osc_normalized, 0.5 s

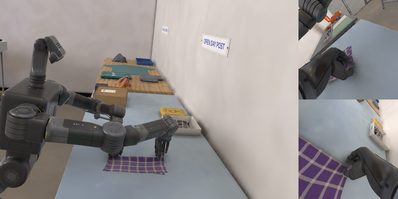R 616 54 23, 0 -8 -100, 1 100 -8, 25, tips 15 27 124, 21 66 126, 4 67 125, -13 67 122, -28 69 109. L 380 53 22, 0 -16 -99, 1 99 -16, 24, tips 15 -27 124, 21 -67 125, 4 -66 125, -12 -67 122, -28 -69 109. Base. Camera 368 -1181 674, 13 95 -28, 99 -11 10

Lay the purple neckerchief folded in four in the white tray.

[-0.027, 0.172, 0.048, 0.215, -0.014, -0.081, 0.49, 0.000, 0.000, 0.000, 0.000, 0.000, 0.000, 0.000, 0.000, 0.000, 0.000, 0.000, 0.000, 0.000, 0.000, 0.000, 0.004, 0.221, 0.044, 0.199, 0.003, 0.058, 0.49, 0.000, 0.000, 0.000, 0.000, 0.000, 0.000, 0.000, 0.000, 0.000, 0.000, 0.000, 0.000, 0.000, 0.000, 0.000, 0.000, 0.000, 0.000]
